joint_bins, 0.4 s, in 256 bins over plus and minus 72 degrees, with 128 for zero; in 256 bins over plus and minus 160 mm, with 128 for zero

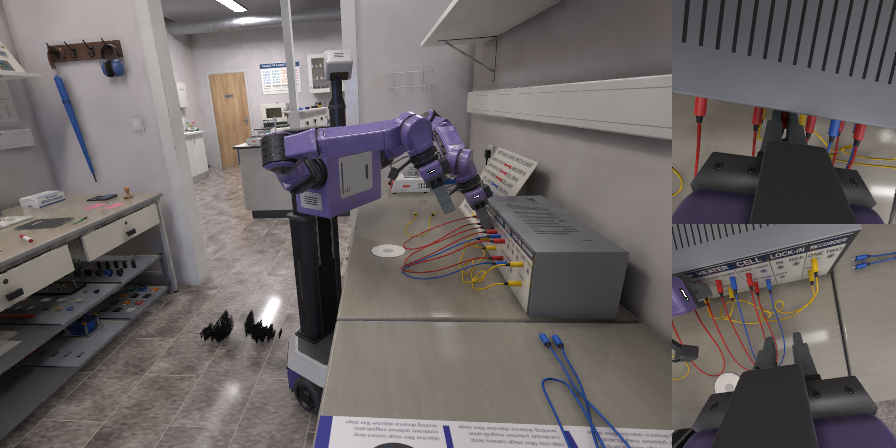R joints 127 51 65 93 -46 -82 29, 594 -229 223, 36 23 -90, 53 -85 0, 26. L joints 120 -5 52 65 -45 -84 117, 618 0 113, 35 22 -91, 53 -84 0, 11. Torso joints 626. Base. Camera 981 -1090 486, -63 71 -31, 76 65 -6

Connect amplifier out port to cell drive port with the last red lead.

128 128 128 128 128 128 128 71 128 128 128 128 128 128 128 63 128 128 128 128
